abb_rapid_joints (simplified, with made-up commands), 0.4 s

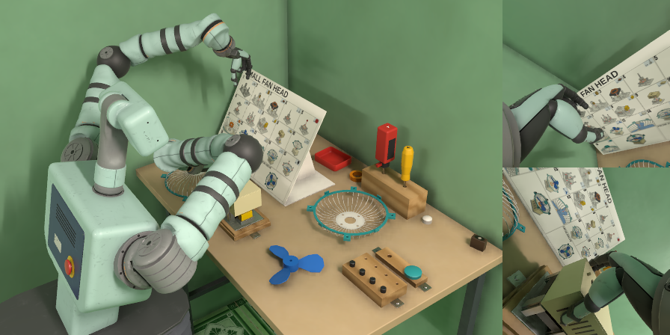R joints 130 10 -91 98 110 -132 157, 465 114 106, 32 -30 -90, 95 4 32, 81, tips 12 -11 103, 18 89 104, 3 87 106. L joints 142 75 -101 83 -118 96 -154, 631 298 312, 0 0 -100, -94 -34 0, 28, tips 13 -11 104, 12 -68 105, 5 -37 62. Torso joints 127. Base. Camera -165 -1066 1006, 43 73 -54, 84 -54 -5
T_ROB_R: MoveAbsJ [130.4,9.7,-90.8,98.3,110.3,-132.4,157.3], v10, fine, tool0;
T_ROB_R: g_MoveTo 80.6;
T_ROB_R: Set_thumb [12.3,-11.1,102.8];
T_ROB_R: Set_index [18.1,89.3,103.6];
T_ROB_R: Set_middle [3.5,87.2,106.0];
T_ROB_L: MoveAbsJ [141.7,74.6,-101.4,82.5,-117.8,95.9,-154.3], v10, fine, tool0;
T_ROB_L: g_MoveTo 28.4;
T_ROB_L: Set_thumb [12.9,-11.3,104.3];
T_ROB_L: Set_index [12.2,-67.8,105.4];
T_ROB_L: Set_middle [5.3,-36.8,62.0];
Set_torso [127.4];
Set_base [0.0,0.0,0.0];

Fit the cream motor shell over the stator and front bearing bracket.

T_ROB_R: MoveAbsJ [129.8,9.3,-91.5,98.4,109.6,-132.1,157.7], v20, fine, tool0;
T_ROB_R: g_MoveTo 72.3;
T_ROB_R: Set_thumb [12.4,15.4,106.2];
T_ROB_R: Set_index [17.6,68.4,108.0];
T_ROB_R: Set_middle [2.7,76.9,106.1];
T_ROB_L: g_MoveTo 28.5;
T_ROB_L: Set_thumb [12.2,-11.3,104.2];
T_ROB_L: Set_index [12.2,-68.2,105.4];
T_ROB_L: Set_middle [5.3,-36.8,62.1];
Set_base [-0.1,0.0,0.0];
